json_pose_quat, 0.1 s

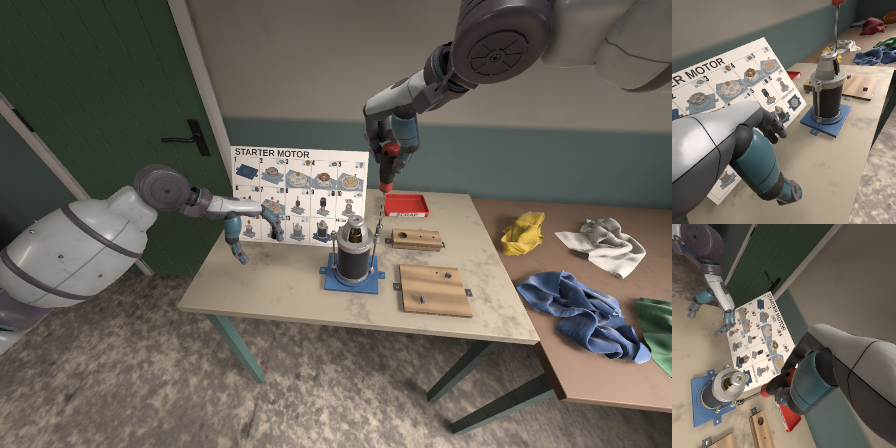R 643 -53 374, 18 -10 -98, 72 69 6, 11, tips 19 37 152, 23 82 154, 9 55 79. L 618 244 127, -18 -25 -95, -81 58 0, 84, tips 22 -6 153, 34 -110 155, 9 -110 154. Base. Camera 206 8 610, 73 7 -69, 9 -100 0
{"right": {"position": [0.643, -0.053, 0.374], "rotation": [0.103, 0.396, 0.912, -0.013], "gripper": 0.011, "thumb": [0.019, 0.037, 0.152], "index": [0.023, 0.082, 0.154], "middle": [0.009, 0.055, 0.079]}, "left": {"position": [0.618, 0.244, 0.127], "rotation": [0.139, 0.451, -0.879, 0.072], "gripper": 0.084, "thumb": [0.022, -0.006, 0.153], "index": [0.034, -0.110, 0.155], "middle": [0.009, -0.110, 0.154]}, "base": [0.000, 0.000, 0.000]}

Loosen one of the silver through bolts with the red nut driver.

{"right": {"position": [0.643, -0.055, 0.372], "rotation": [0.098, 0.253, 0.963, 0.005], "gripper": 0.000, "thumb": [0.027, 0.077, 0.135], "index": [0.031, 0.040, 0.135]}, "left": {"position": [0.618, 0.244, 0.126], "rotation": [0.139, 0.451, -0.879, 0.071], "gripper": 0.085, "thumb": [0.022, -0.005, 0.153], "middle": [0.009, -0.111, 0.154]}}
